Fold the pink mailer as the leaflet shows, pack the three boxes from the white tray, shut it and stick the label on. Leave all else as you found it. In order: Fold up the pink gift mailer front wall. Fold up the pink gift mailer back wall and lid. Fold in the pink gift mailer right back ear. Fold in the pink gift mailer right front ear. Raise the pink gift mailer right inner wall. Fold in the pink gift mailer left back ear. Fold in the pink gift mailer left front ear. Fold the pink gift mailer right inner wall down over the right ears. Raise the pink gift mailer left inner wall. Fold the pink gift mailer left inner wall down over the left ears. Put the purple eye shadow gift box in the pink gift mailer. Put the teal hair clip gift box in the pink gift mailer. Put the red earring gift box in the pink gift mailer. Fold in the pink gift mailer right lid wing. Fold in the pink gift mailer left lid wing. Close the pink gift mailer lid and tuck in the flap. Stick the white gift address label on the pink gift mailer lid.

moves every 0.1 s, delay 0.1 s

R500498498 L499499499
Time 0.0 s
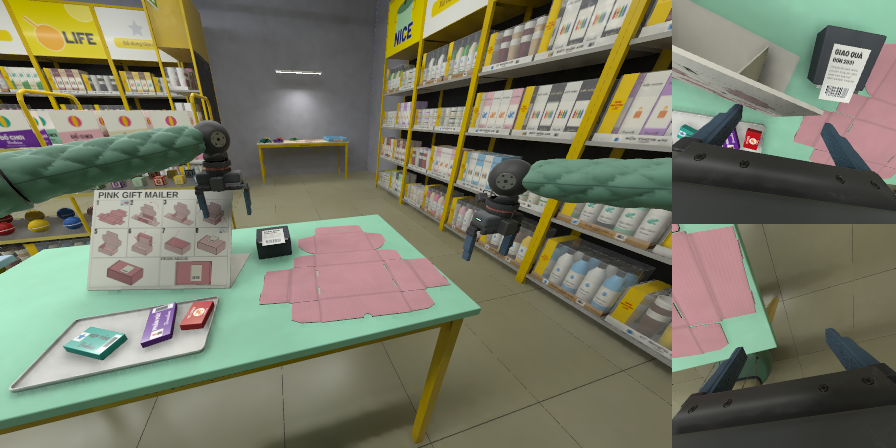C525 R599587381500600500598500521110e676518282 L414567406500600500598500521110e339531306 E488525

E508511
E526536
E548567
R499498499 E563588
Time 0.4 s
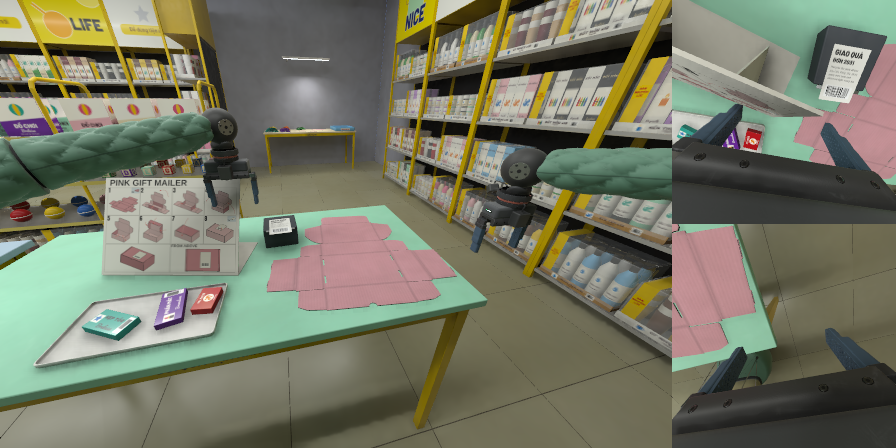C534 R615584370500600500599500510110e681515262 L434564415500600500599500510110e348527324 E494534

E565590
E548567
hold
hold
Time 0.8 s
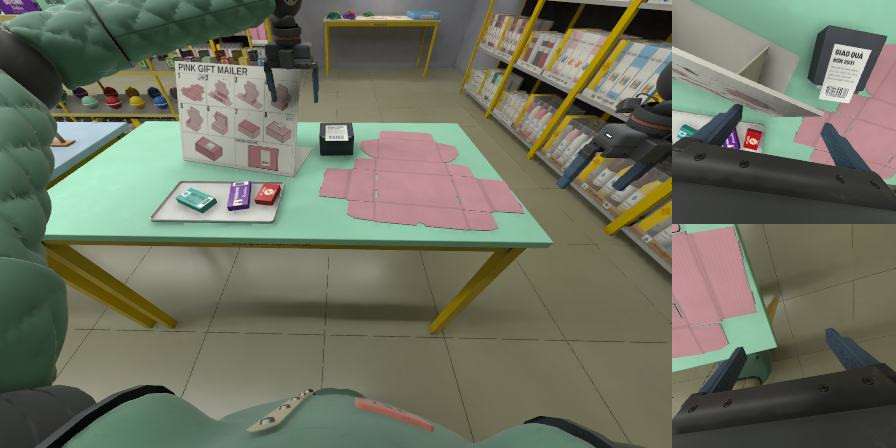C550 R641578346500600500600500490110e684509228 L472558426500600500600500491110e370521354 E505549

hold
hold
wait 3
R499497498 L499497499
R499495498e499492506 L499494499e505498503
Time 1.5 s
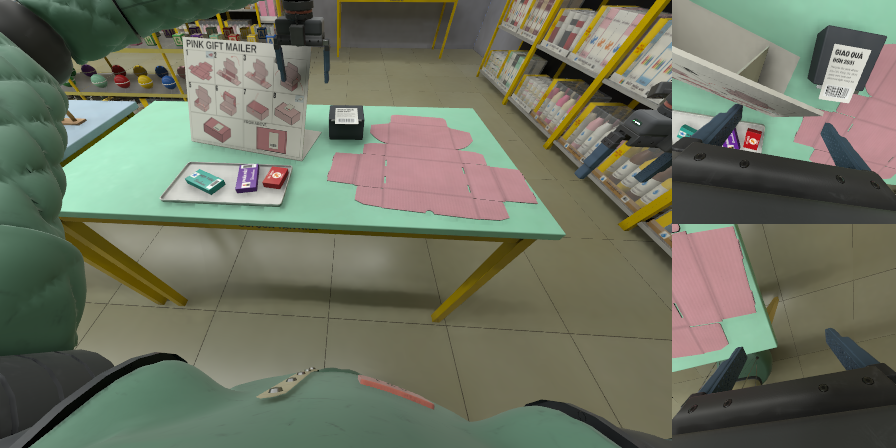C550 R642577345500600500599500490110e684509226 L474557427500600500599500490110e371521355 E506550

R499491498e499488507 L499491498e505494503
R500486499e498483507 L499487498e504490503
R500483499e498480507 L499484499e505488503
R499480499e498477507 L499480499e505485504
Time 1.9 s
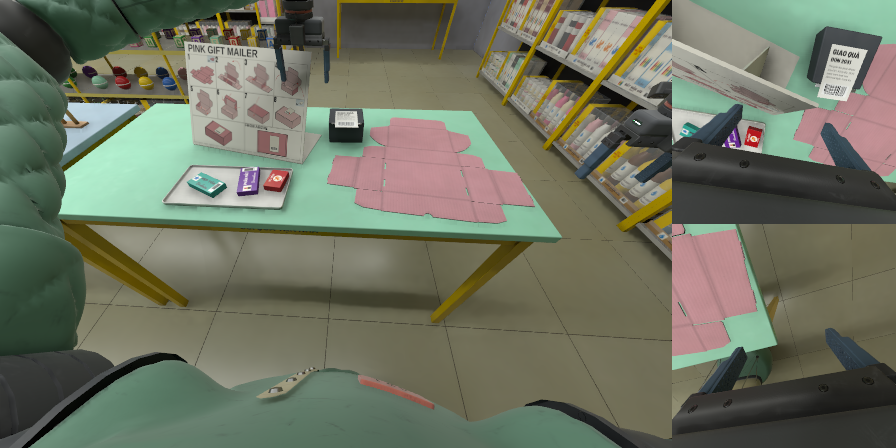C550 R642577345500600500599500490110e684509226 L474557427500600500599500490110e371521354 E506550

R499477498e498474507 L499477499e505482504
R499473498e498472506 L499474499e505479503
R499472498e498472506 L499473499e506480503
R499473499e498472507 L499473499e506480503
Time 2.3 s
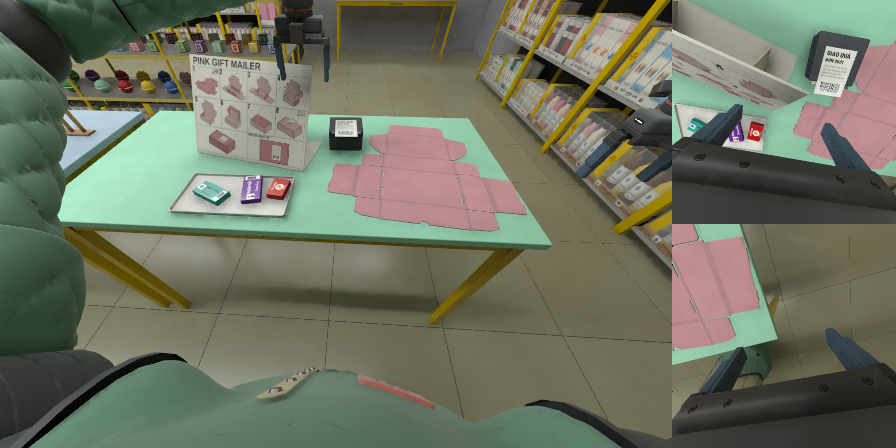C550 R642576345500600500599500490110e684509226 L474555427500600500599500490110e371521354 E506550

R500476499e498474507 L499477499e505481504
R500477499e499474507 L499479499e505481503
R499477498e499474507 L499478499e505481503
R499477498e498473507 L499477499e505480503
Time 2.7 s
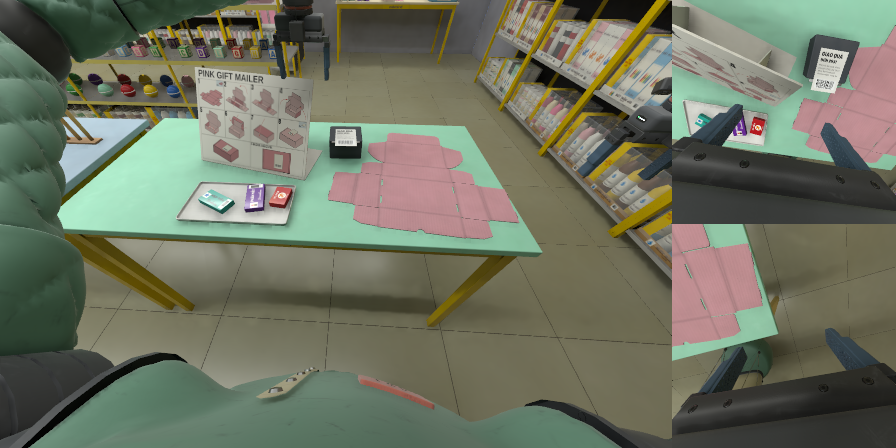C550 R642576345500600500599500490110e684508226 L474556426500600500599500490110e371520354 E506550

R499478498e498474507 L498478499e505482503
R499478499e498474507 L498479499e505483504
R499476499e498474507 L499477499e505482504
R499477498e498474507 L499478499e506482504
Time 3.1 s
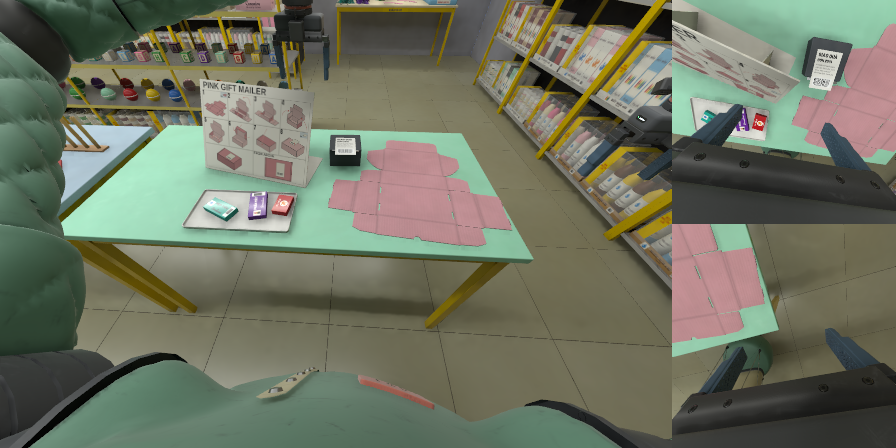C550 R642576345500600500599500490110e684508226 L474556427500600500599500490110e371520354 E506550

R499477498e498474507 L499477499e506481504
R499478498e498474507 L499478499e505482504
R499477498e498474508 L499478499e505481504
R499478498e498473508 L499479499e505481504
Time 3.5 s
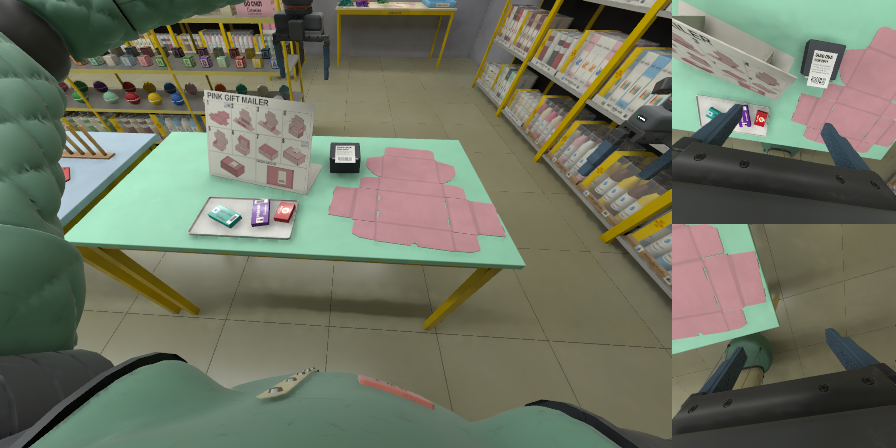C550 R642576345500600500599500490110e684508226 L474555426500600500599500490110e371520354 E506550

R499476499e498472508 L499477498e505480504
R500476499e498472508 L499476498e505480504
R500475498e498472507 L498475499e506479504
R499477498e498473507 L498477499e506481504
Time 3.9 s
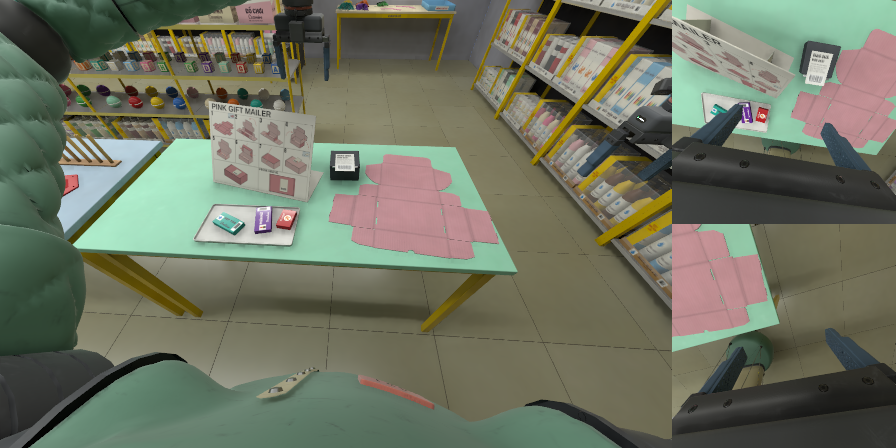C550 R642576345500600500599500490110e684509226 L474556426500600500599500490110e371520354 E506550

R499477498e498473508 L499477499e506481504
R499476498e498472508 L499476499e506480504
R499474498e498471507 L499475499e506479504
R499476498e498472508 L499477498e506480504
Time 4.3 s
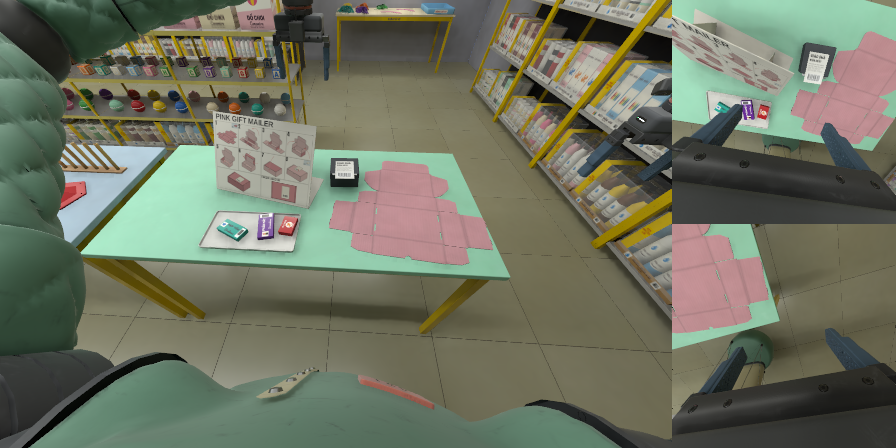C550 R642576345500600500599500490110e684509225 L474556426500600500599500490110e371520354 E506550

R499475498e498471508 L499476498e506480504
R499477498e498472508 L498477499e506481504
R499476498e498472508 L498477499e506481504
R499476498e498472508 L498477499e506480504
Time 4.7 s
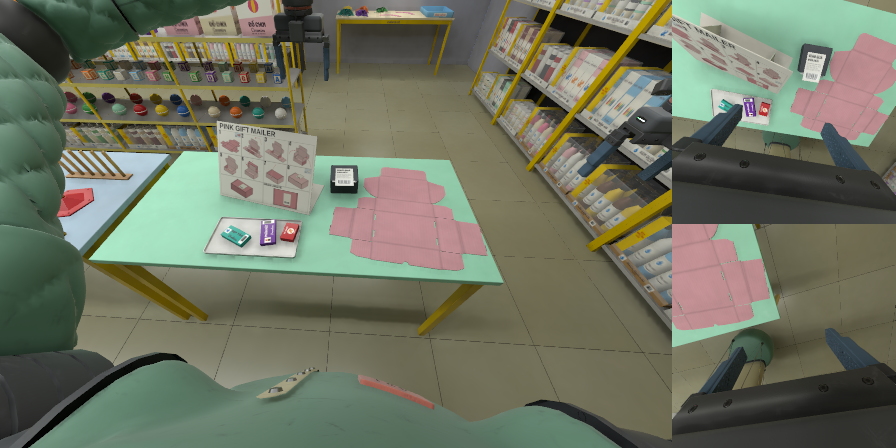C550 R642576345500600500599500490110e684509225 L474556426500600500599500490110e371521354 E506550

R499475498e498471508 L499476499e507479504
R499476498e498471508 L499476499e507480504
R499475498e498471508 L499476499e507480504
R499476498e498471508 L499476499e506480504
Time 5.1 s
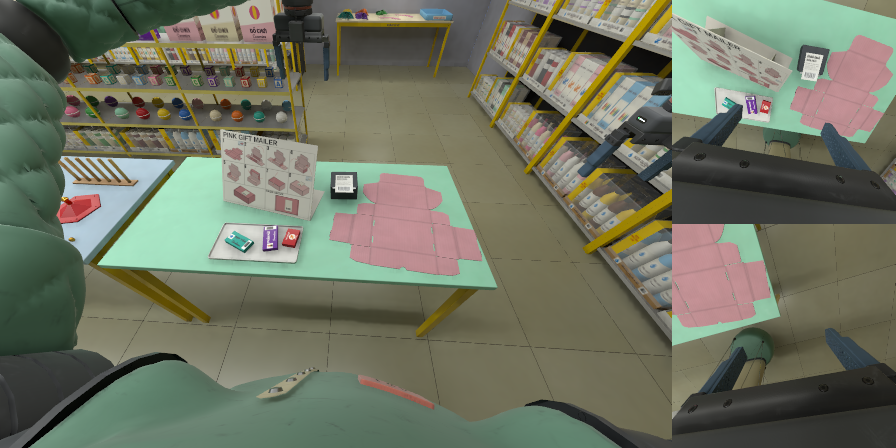C550 R642576345500600500599500490110e684510225 L474556426500600500599500490110e371521354 E506550

R499476498e498471509 L498476498e506480504
R499475499e498470509 L499475498e506479504
R499476498e498471509 L498477499e506480504
R499479498e498472509 L499480499e506481504
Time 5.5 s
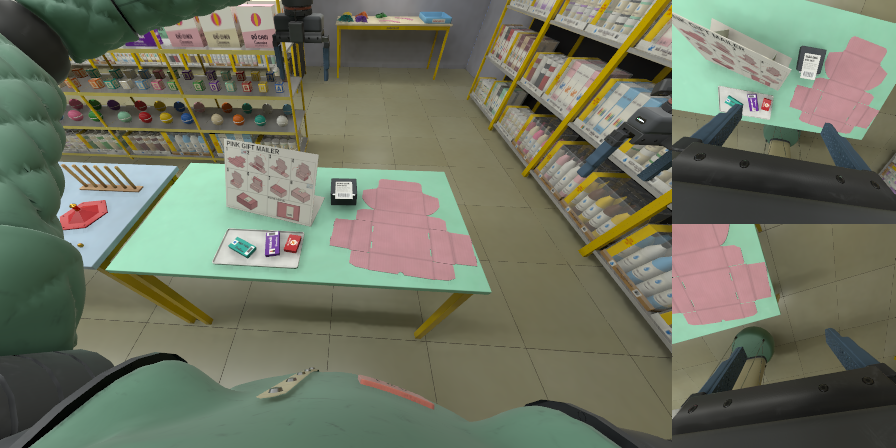C550 R642576345500600500599500490110e684510225 L474556426500600500599500490110e371522354 E506550

R499482498e498474509 L498483499e506483504
R499486498e498479509 L499487498e506488504
R499490498e498485508 L498491499e506494504
Re498490508 L499494499
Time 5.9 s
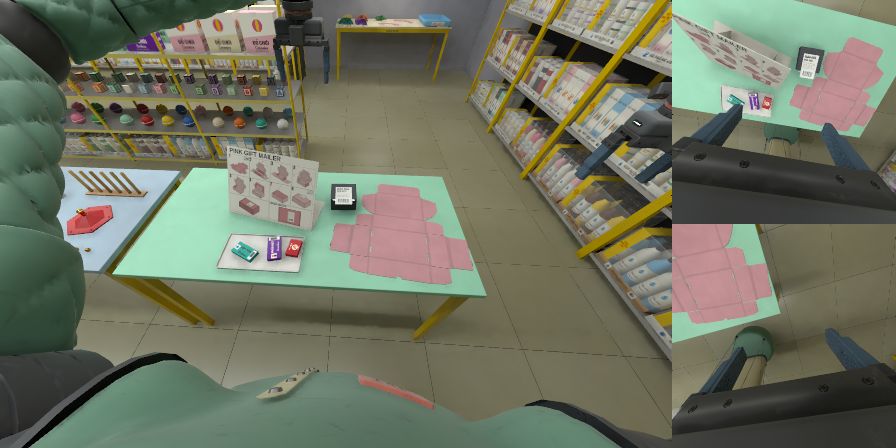C550 R642578345500600500599500490110e684509225 L474558426500600500599500490110e370521354 E506550

hold
hold
hold
L498498498 B500499500
B499494499
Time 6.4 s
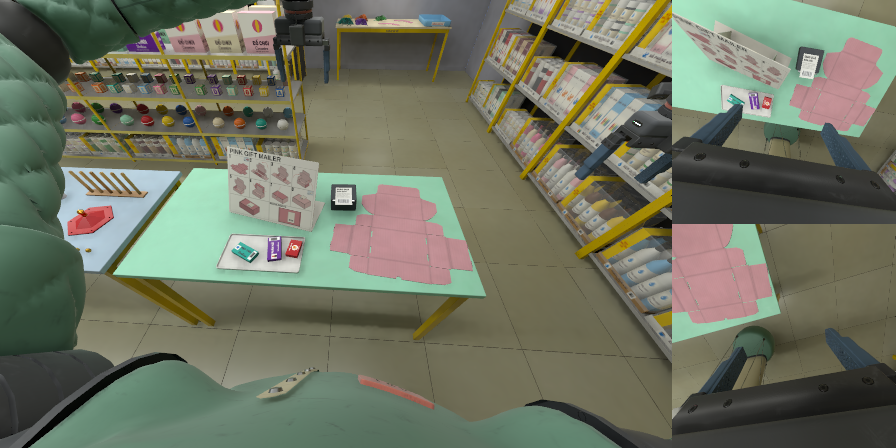C550 R642578345500600500599500490110e684509225 L474557426500600500599500490110e370521353 E506550

B497486498
B495478497
B493469495
B492462494
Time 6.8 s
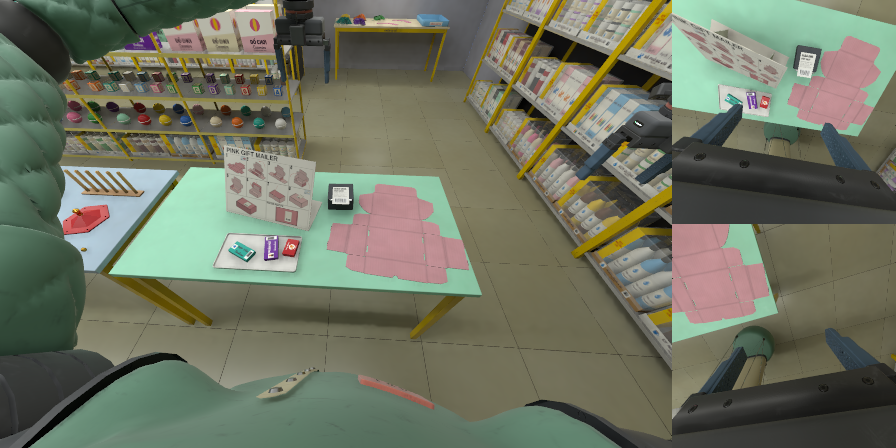C550 R642577344500600500599500490110e686510224 L474557426500600500599500490110e373521353 E506550

B491456493
B489451492
B489450492
B489448492
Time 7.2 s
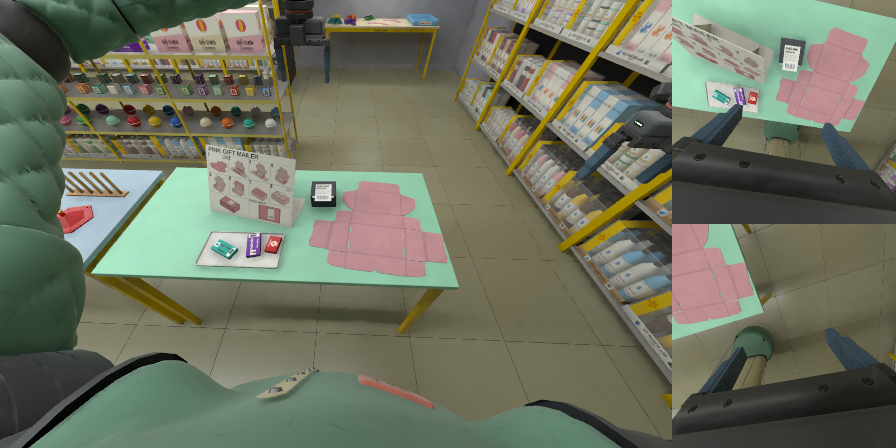C550 R642578345500600500599500490110e687510223 L474557426500600500599500490110e374521353 E506550

B489449492
B489451492
B490455493
B492461494
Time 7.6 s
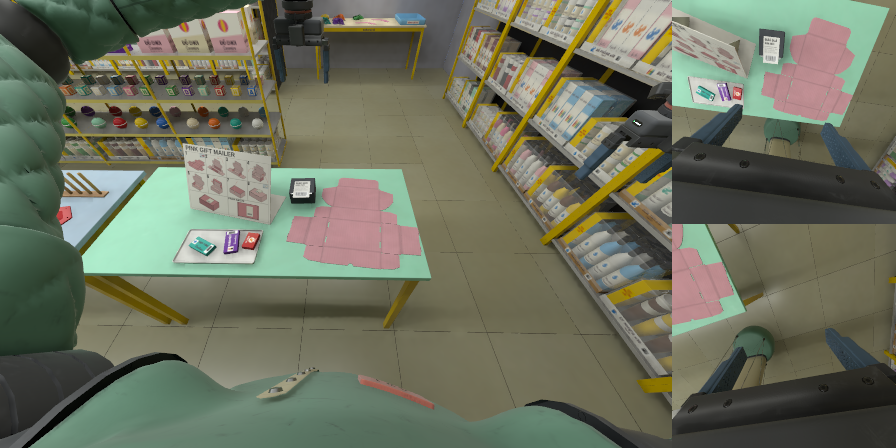C550 R641578345500600500599500490110e686509224 L473557426500600500599500490110e372521353 E506550

B493468494
B495476495
B497484497
hold
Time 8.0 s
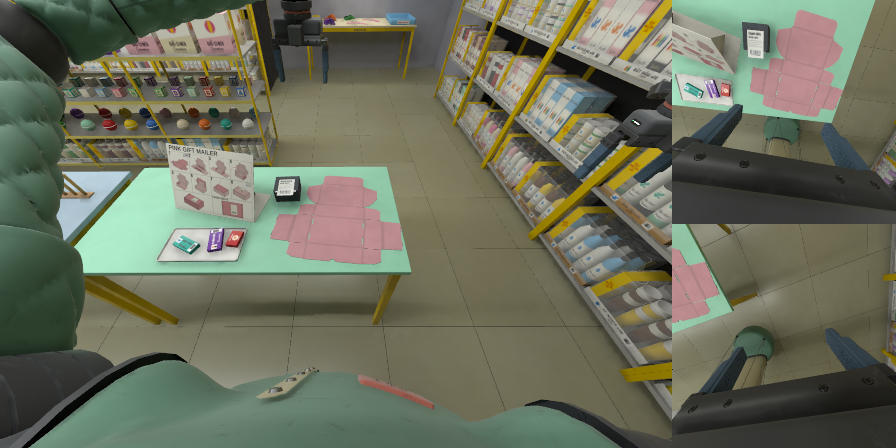C550 R640578345500600500599500490110e683508226 L472557426500600500599500490110e369521354 E506550

hold
hold
hold
hold
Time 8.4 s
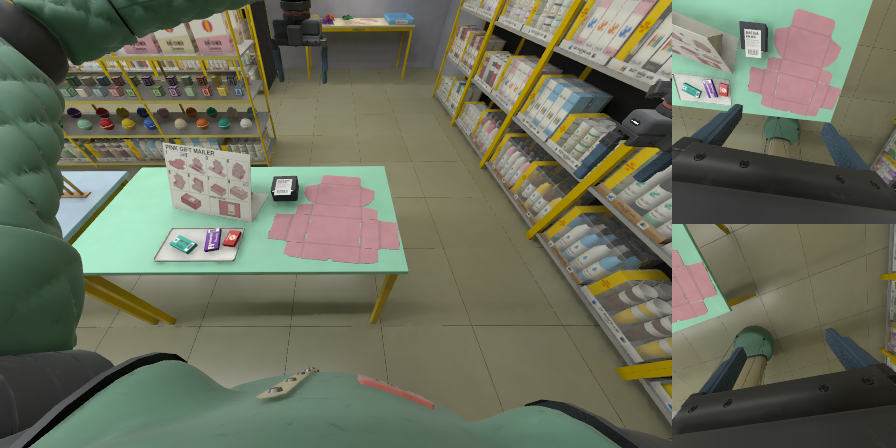C550 R641577345500600500599500490110e684509225 L473558426500600500599500490110e370521353 E506550

hold
hold
hold
hold
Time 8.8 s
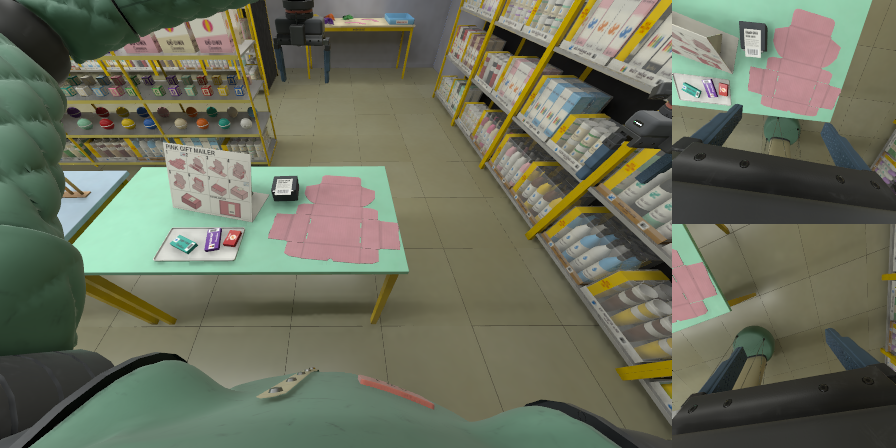C550 R642578345500600500599500490110e684509225 L474557426500600500599500490110e370521354 E506550

L497499499
R498498498
R500500498
R502502497
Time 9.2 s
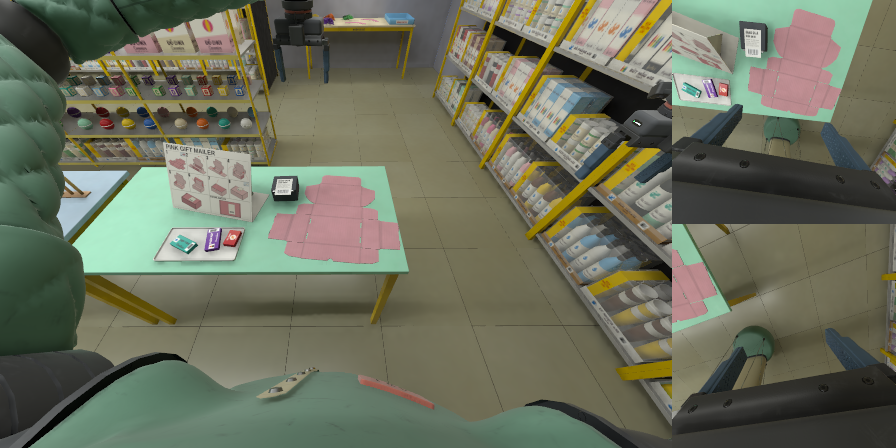C550 R642578345500600500599500490110e685509225 L474557426500600500599500490110e371521354 E506550

R503503496500500501500
R504505495
R504507495501501501500
R504509494501501501500e501504502
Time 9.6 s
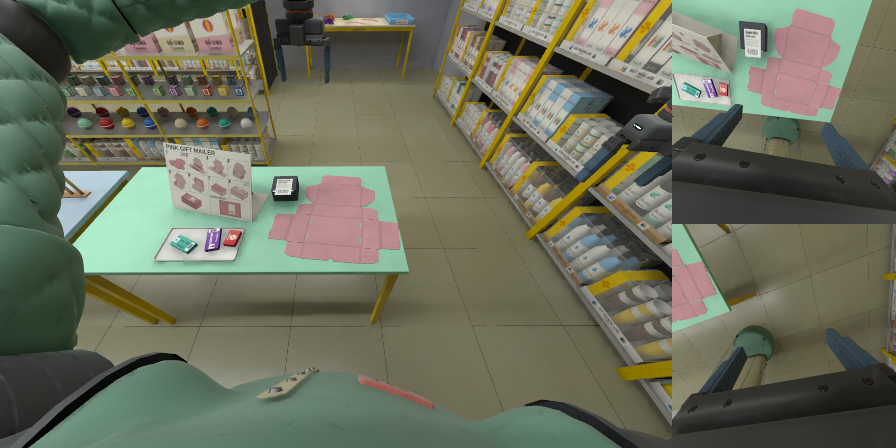C550 R643580344499600500599501489110e685513224 L474557426500600500599500490110e370521354 E506550

R505512493500501502500e501505503
R505514493500500502500e502507501
R505517493500500502500e503511502
R505519492500500503500e504515500
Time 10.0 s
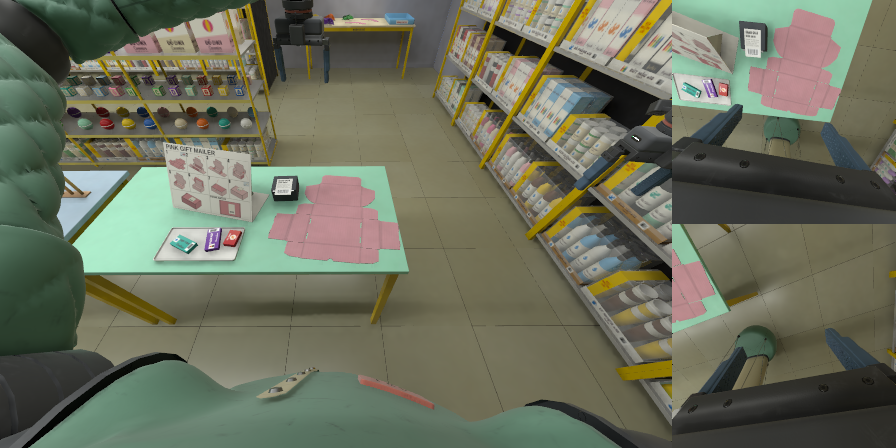C550 R646587342496600500599504489110e687519221 L474557426500600500599500490110e371521354 E506550

R505521492500500503500e504516500
R503523492501500503500
R501526492501499503500e504523502
R498527493500499503500e506532502
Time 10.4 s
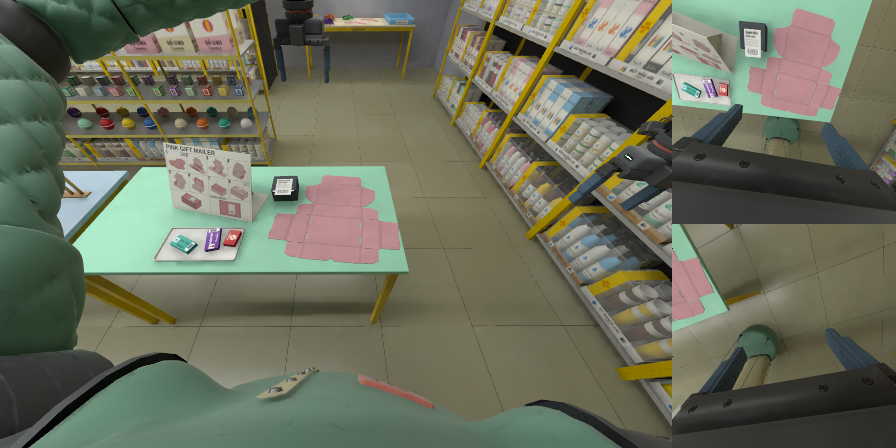C550 R647596341491600501599509489110e688526218 L474557426500600500599500490110e370521354 E506550

R495530494500498504500e507543503
R492533496501498504500e506551506
R489534498501497504500e506557507
R484537500501496505500e506564510
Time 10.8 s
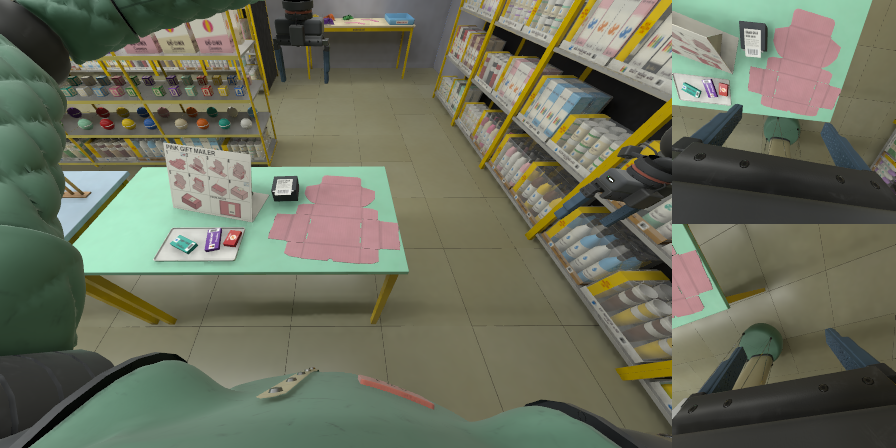C550 R645609340486599501599514492110e690537219 L474557426500600500599500490110e371521354 E506550

R480535502501495505500
R476537503501495505500e502564515
R471536504501494505500e499564518
R467534507501493505500e497561522
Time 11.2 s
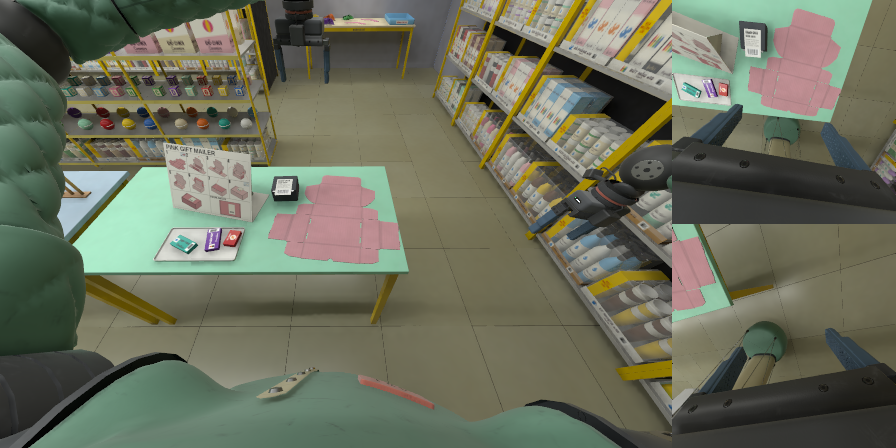C550 R637625341478598501598522498110e690556222 L474557426500600500599500490110e370521354 E506550

R463535508501492504500e495558526
R459534510501492504500e493554530
R454533511502491504500e491550533
R451530512502490504500e490545535
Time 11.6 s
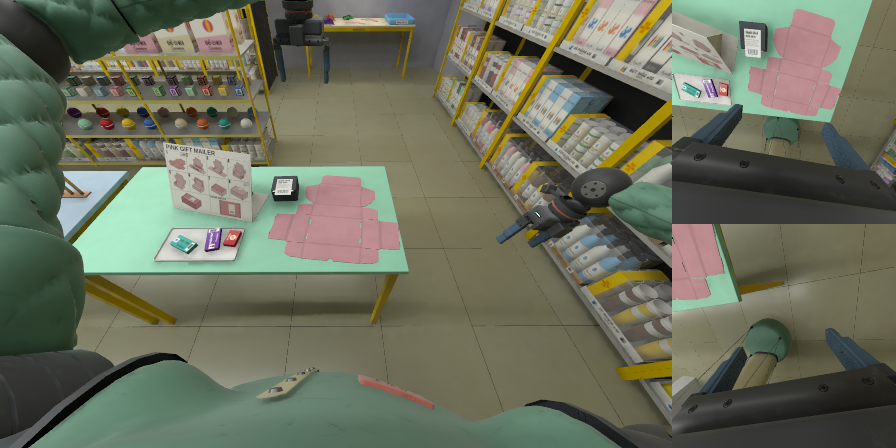C550 R620641346472596499595528511110e689574232 L474557426500600500599500490110e370521354 E506550

R448528512502489504500e488542539
R447525512502488503500e486538542
R442523512503487502500e484536545
R440520511503487502500e482532547
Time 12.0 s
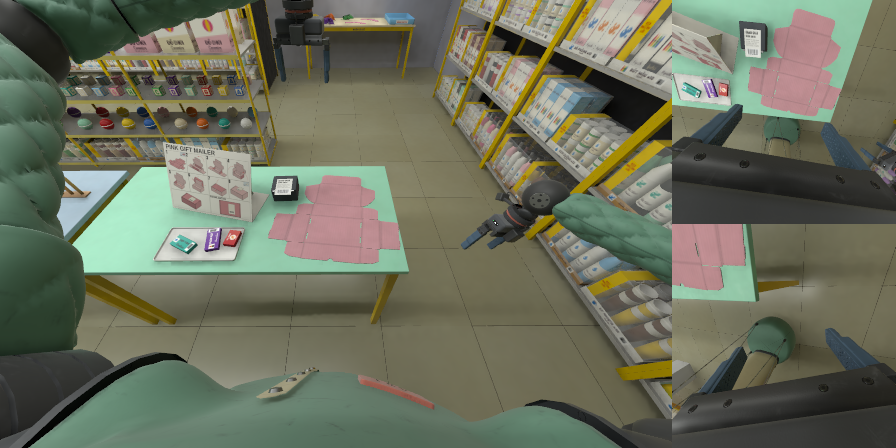C550 R601652350468595497591532526110e684588247 L474557426500600500599500490110e370521353 E506550

R440518510503486502500e481528548
R441515509503486501500e480524549
R441513507504486500500e478520550
R442511506504485500500e477515550
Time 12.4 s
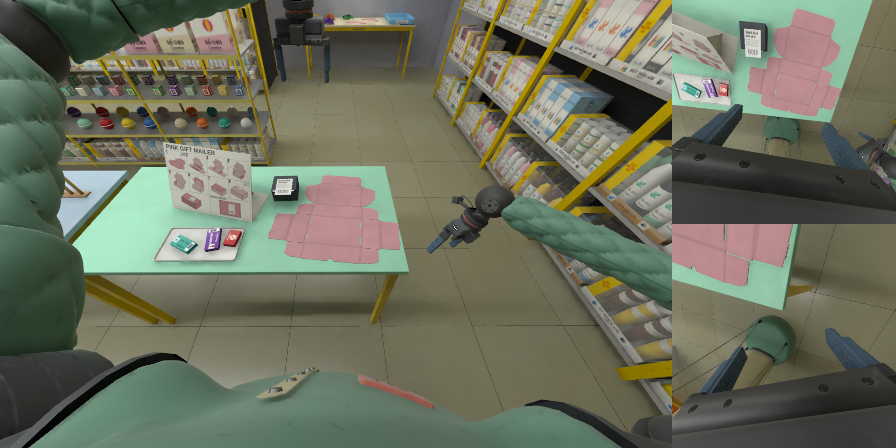C550 R574660355467594494583532547110e677597265 L474557426500600500599500490110e371520353 E506550

R442510504504484499500e475511552
R445508503504485499500e475507551
R446507501505485498500e474504551
R451505500505485497500e473501549
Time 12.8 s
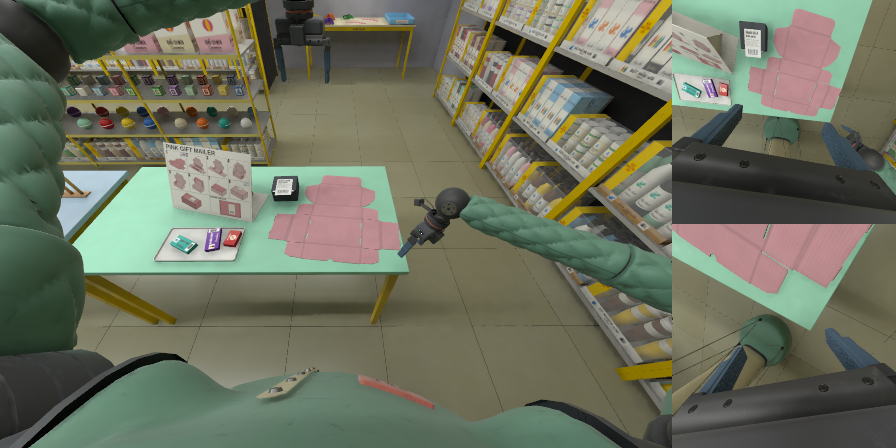C550 R552664356470595493571527565110e668599284 L474557425500600500599500490110e371520353 E506550

R453504498505485497500e472497548
R456505497505485497500e472493547
R460505497505485496500e473492544
R464504496504486496500e472489543
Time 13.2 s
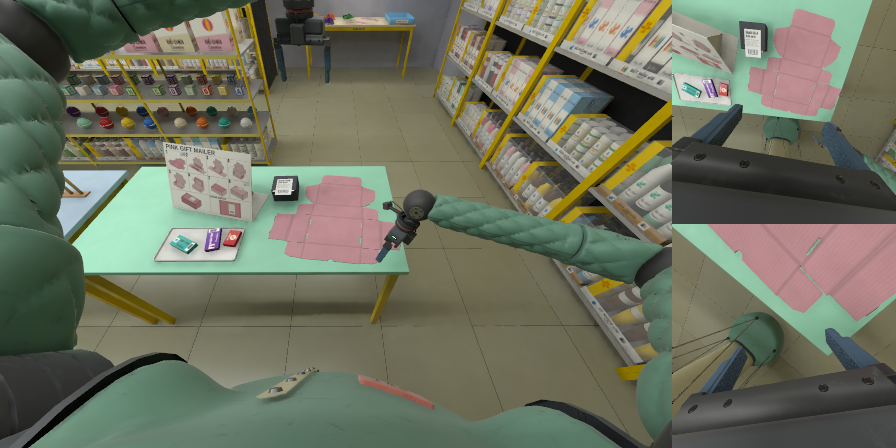C550 R534667356477597494556519581110e658597302 L474557425500600500599500490110e371520353 E506550

R468503496504487496500e473488539
R472503495505487495500e473486537
R476503495505487495500e474486534
R479503495504488495500e474485532
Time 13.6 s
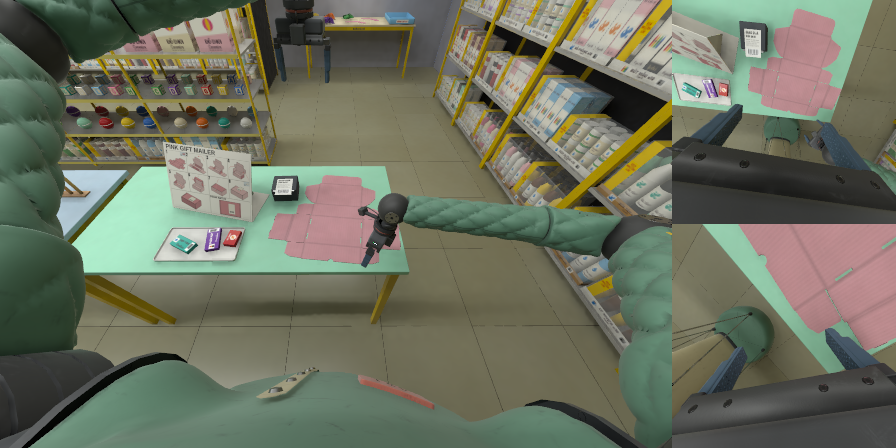C550 R522669354484599496540510591110e648591317 L474557425500600500599500490110e371520353 E506550

R482503496504489495500e476484529
R485503497504489495500e477485526
R488503497504490495500e479483524
R491503497503491496500e479485521
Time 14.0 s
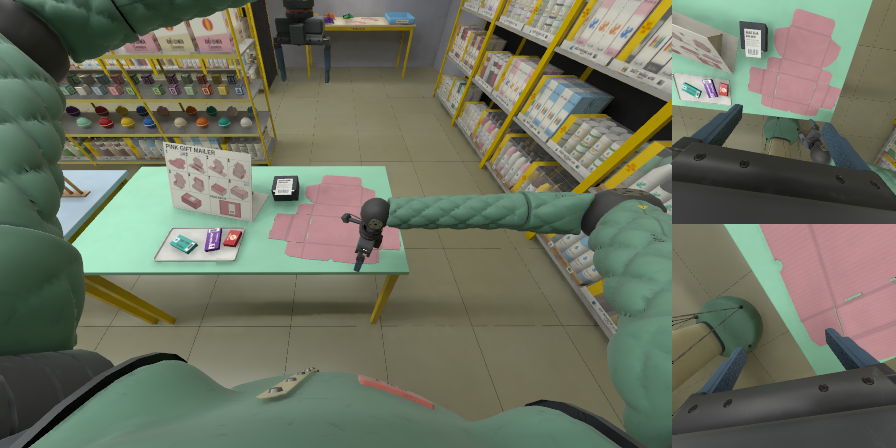C550 R516671353491600499528503596110e639584327 L474557425500600500599500490110e372520353 E506550

R492502497503492496500e481485519
R495502497503493496500e483487516
R496501498503494496500e485489514
R497501498502495497500e487491511
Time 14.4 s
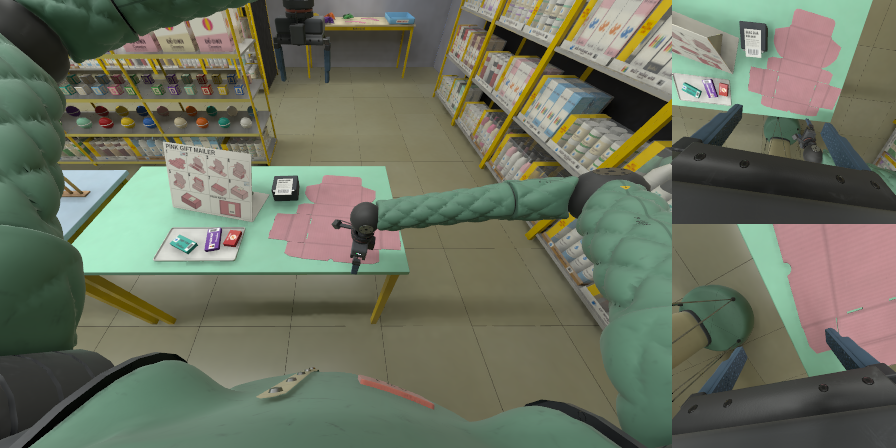C550 R513672353497600503517497598110e633578334 L474557425500600500599500490110e372520353 E506550

R497501498502495498500
R499500499502496498500e491492508
R500500499501497498500
R500499499
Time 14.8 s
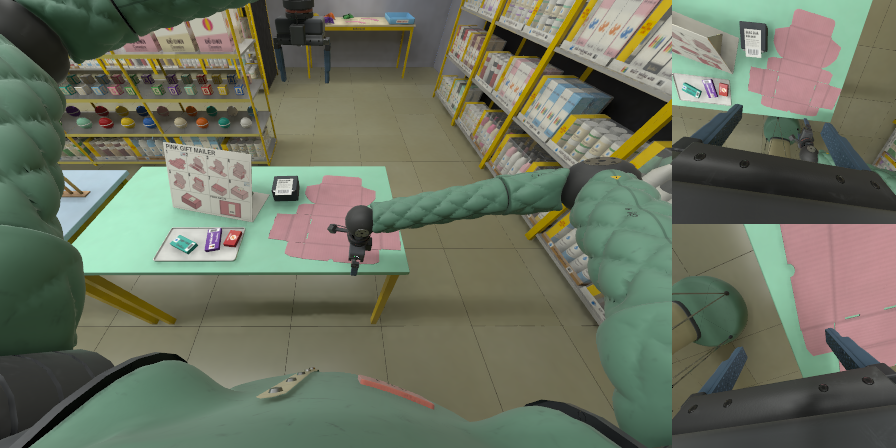C550 R512673353500600506511494599110e629574337 L474557425500600500599500490110e372520353 E506550

hold
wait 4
R501498498
hold
R501498498
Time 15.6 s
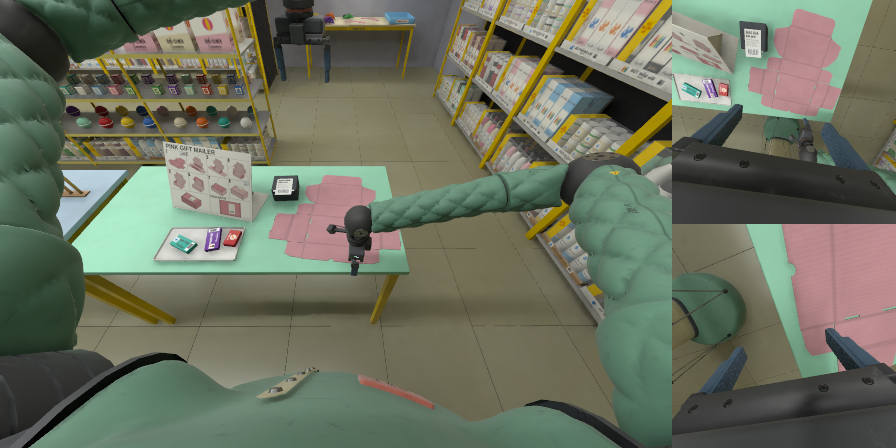C550 R512673352500600506510494599110e629574337 L474557425500600500599500490110e372520352 E506550

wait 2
R500498499501500500470 L503511498499500500500
L505525497497500500500
L507541497496500501500
L509549497495500501500e513524512
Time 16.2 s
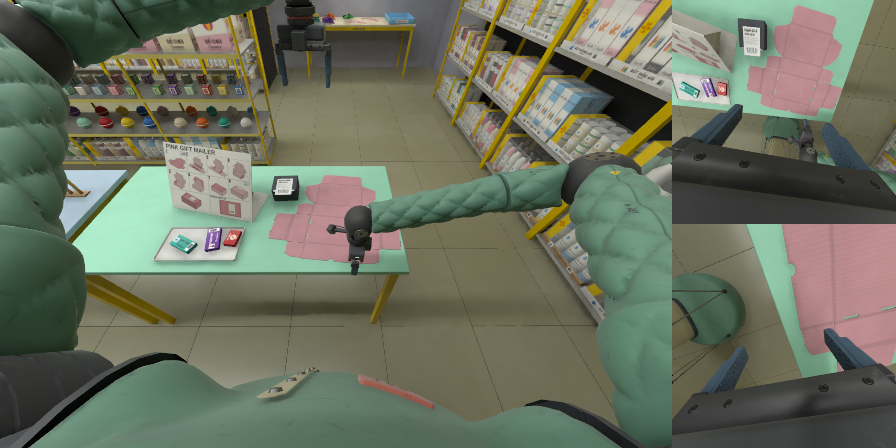C550 R512673352500600506510494599084e629574337 L475564425500600497599500490110e372525354 E506550

L510554497495500501500e514525512
L510555496495500500500e514528512
L510554495494500500500e515531512
L510554495494500501500e517532512
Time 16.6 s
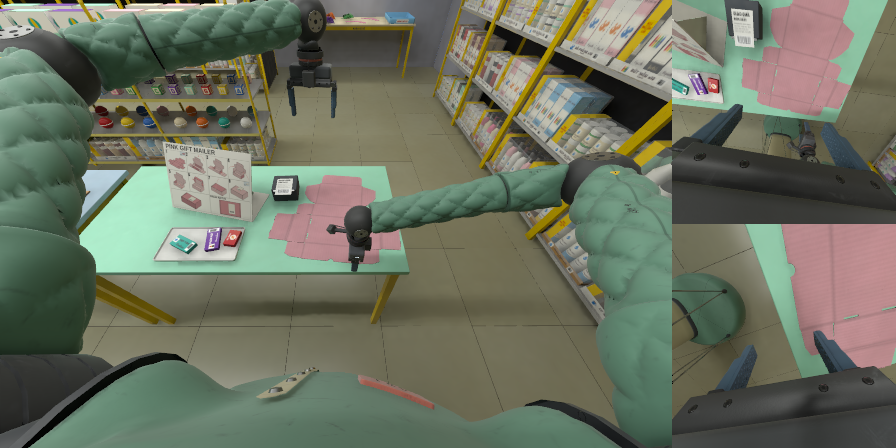C550 R512673352500600506510494599080e629574337 L479587424499599490599500490110e375535357 E506550

L510556496494500501500e519533512
L510556497495500501500e521531512
L510556496495500500500e522532512
L510555496495500500500e521534510
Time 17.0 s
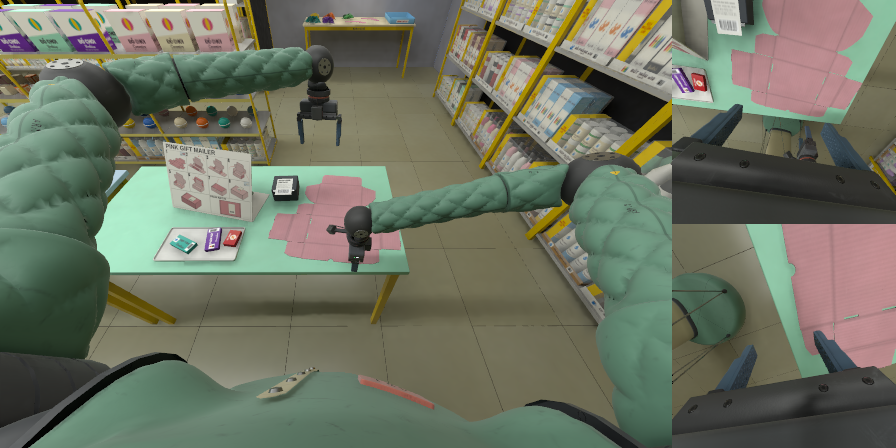C550 R512673352500600506510494599080e629574337 L483613423498598480599500490110e381546361 E506550

L510556496494500500500e522535509
L509555496494500501500e525536509
L510554496495500501500e527534509
L510552497495500501500e527533507
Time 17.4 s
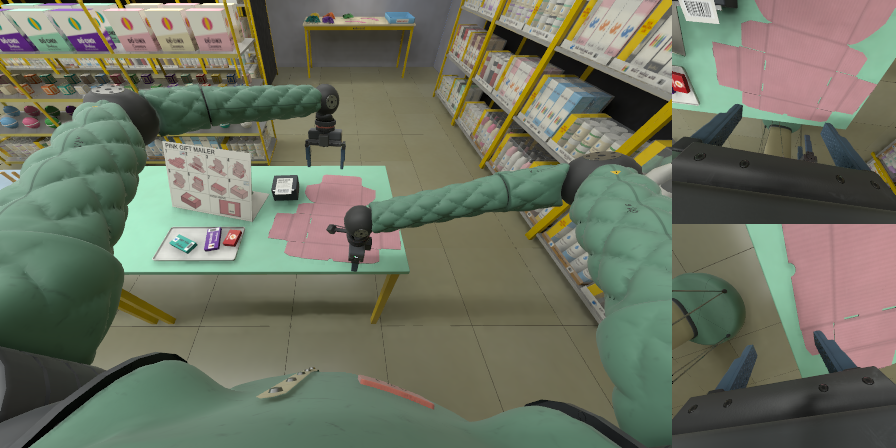C550 R512673352500600506510494599080e629574336 L487636421497596472599500490110e387559363 E506550

L510556496495500500500e529536507
L509555497495499500500e530537506
L509555497495500501500e533536505
L509554496495500501500e535538504
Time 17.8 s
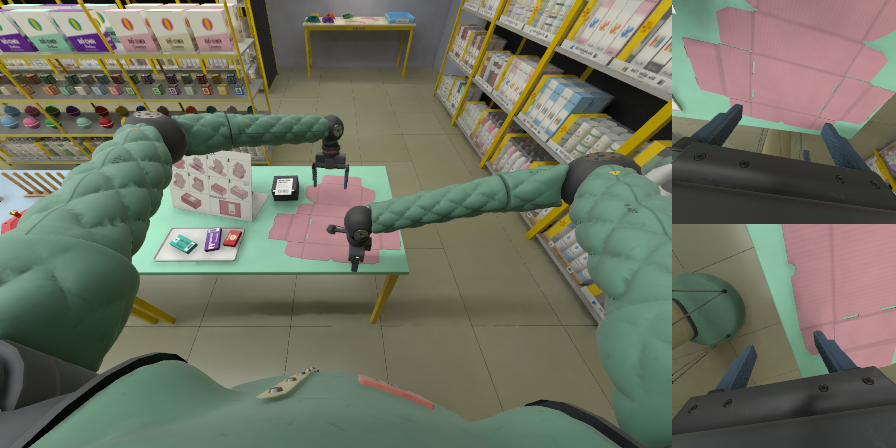C550 R512673352500600506510494599080e629574337 L490657421497594465600500490110e396571365 E506550

L510553496495500500500e535537502
L508552496495500500500
L505532498497500500500
hold
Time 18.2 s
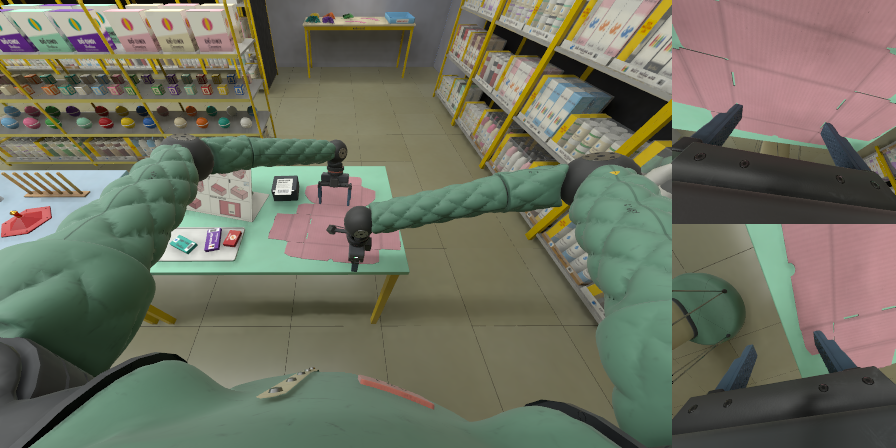C550 R512673352500600506510494599080e629574336 L494680419496590457599500490110e406584365 E506550

hold
hold
hold
L500499499
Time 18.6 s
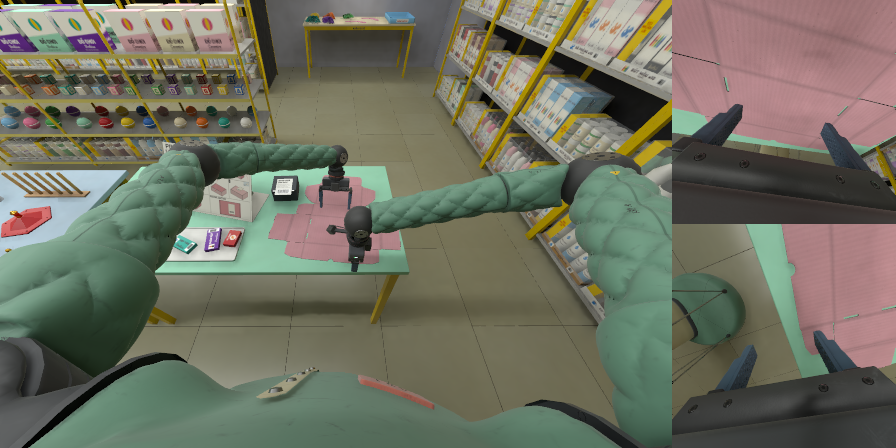C550 R512673352500600506510494599080e629574337 L494679420496591458600500490110e406584365 E506550

hold
R499499500 L501498498
hold
hold
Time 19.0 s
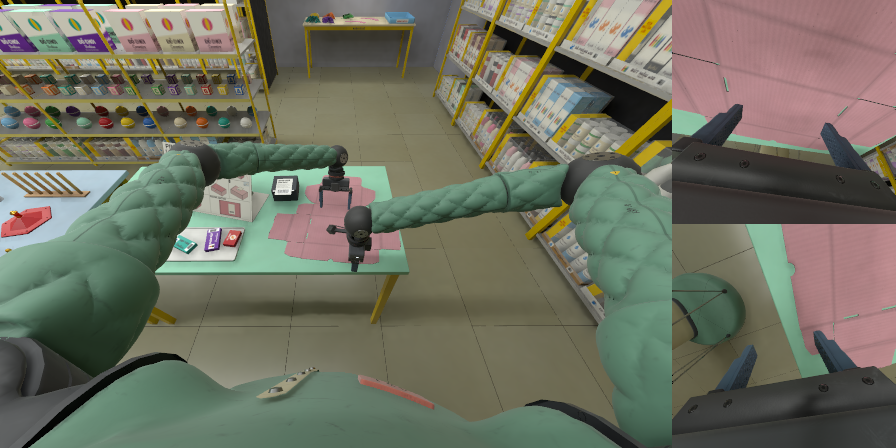C550 R512673352500600506510494599080e629574337 L494679420496591458600500490110e406584365 E506550

hold
L501512499
L504526499
L505536498
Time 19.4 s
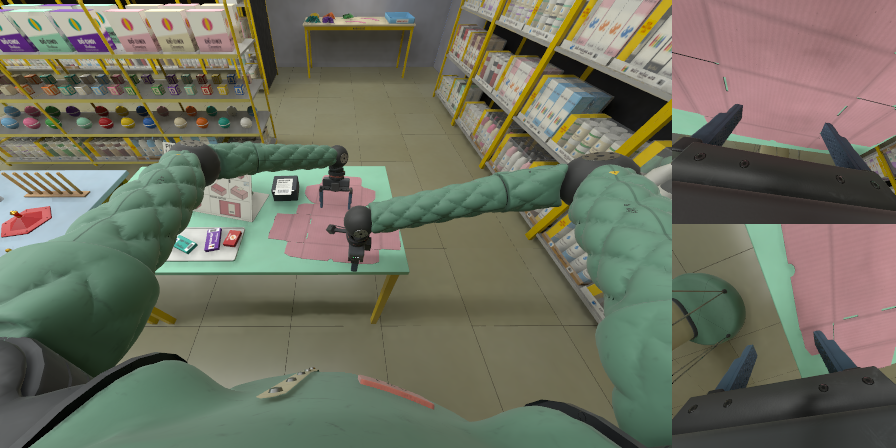C550 R512673352500600506510494599080e629574337 L495683420496591458600500490110e408587365 E506550

L505534499e528521499
R500499499 L502526498500501501500e524517498
L501516497e520514499
L499512496
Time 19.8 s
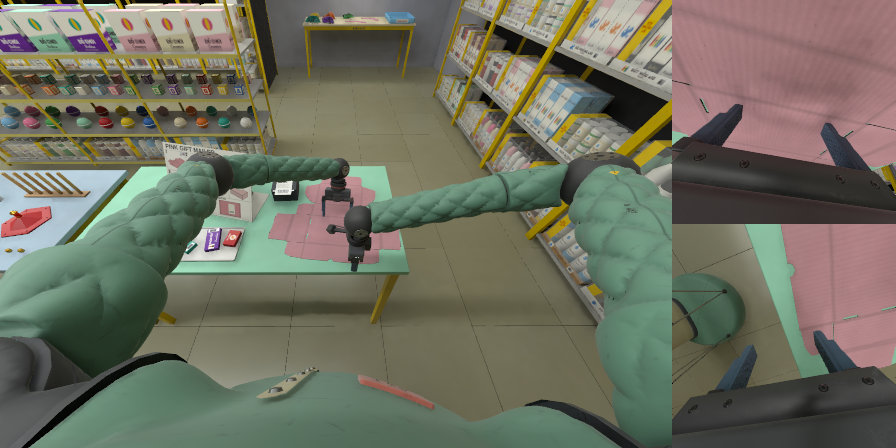C550 R512673352500600506510494599080e629574336 L496696419495590457599500489110e413593364 E506550

R500501498500500499500 L500511495
R504511498 L509511488
R507522498 L519511479
R507518499500501500500 L526511472
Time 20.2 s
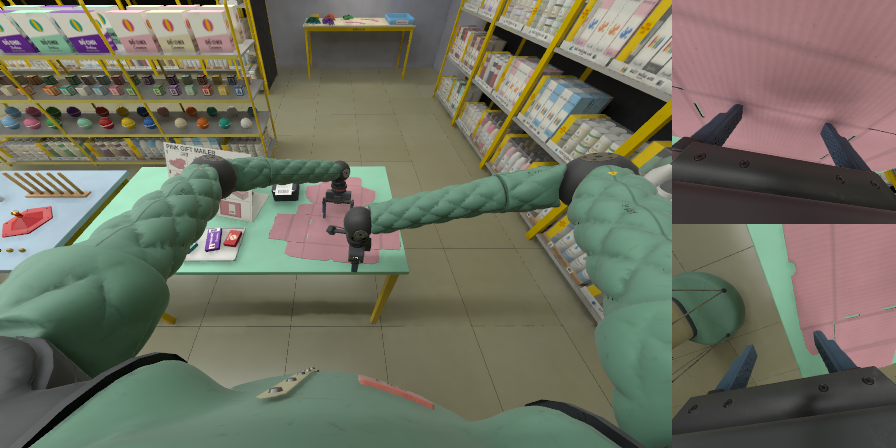C550 R513676353501600506510494599080e630577337 L499697419496591458599500489109e415594365 E506550

L528511469e516510498
Re497498502 L529511467
R500499499 L499499500500500500500
hold
